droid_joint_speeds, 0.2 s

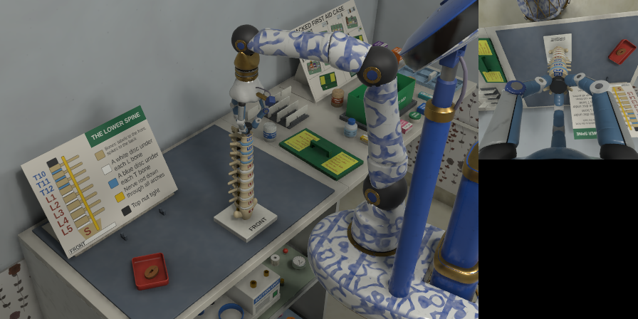R joints 16 6 25 90 -3 85 -35, 450 45 1167, -1 0 -100, 72 69 0, 26, tips 0 -20 147, 18 10 146, -18 12 147. Torso joints 521. Base. Camera -268 1214 2102, 43 -67 -61, -85 -53 -1

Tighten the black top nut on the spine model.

[-0.12, -0.03, -0.15, 0.02, 0.04, -0.03, 1.94, 0.92, 0.000, 0.000, 0.000, -0.002, 0.005, -0.001, -0.002, -0.006, -0.002, 0.000, 0.000, 0.000, 0.00]
